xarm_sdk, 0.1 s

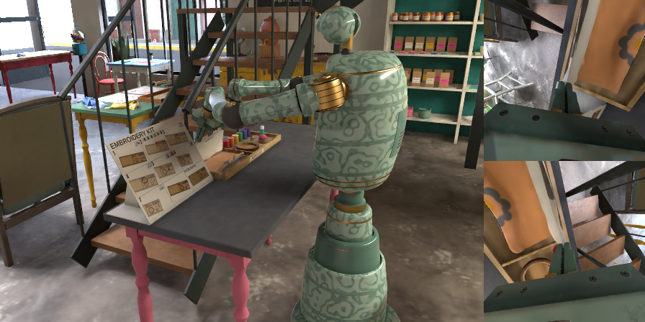R 639 -114 989, 43 0 -90, 90 0 43, 2. L 638 97 989, 43 0 -90, -90 0 -43, 2. Base. Camera -314 1550 1520, 43 -83 -35, -89 -45 -2
right.set_servo_cartesian([639.1, -113.7, 989.0, 154.6, 0.1, 89.7])
right.set_gripper_position(17)
left.set_servo_cartesian([638.2, 96.9, 989.1, -154.6, 0.1, -90.0])
left.set_gripper_position(16)
base.move(0.0, 0.0, 0.0)

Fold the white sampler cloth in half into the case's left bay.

right.set_servo_cartesian([629.7, -114.9, 973.2, 153.2, 0.5, 89.7])
left.set_servo_cartesian([627.7, 97.3, 973.3, -153.1, 0.5, -90.0])
left.set_gripper_position(0)
base.move(0.0, 0.1, 0.0)
